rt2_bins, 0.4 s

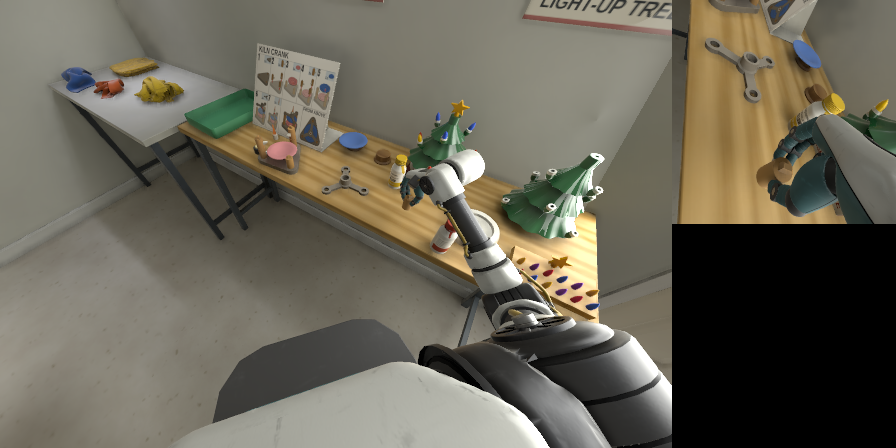R 483 -390 92, 0 0 -100, 100 4 0, 22, tips 15 29 124, 24 66 125, 6 66 125, -10 40 62, -21 39 56. Base. Camera 63 -26 615, 59 -16 -79, -27 -96 0

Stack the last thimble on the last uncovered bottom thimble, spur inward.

0 142 134 161 127 128 119 235 128 129 128 128 127 128 128 128 128 128 128 126 127 128 126 128 128 128
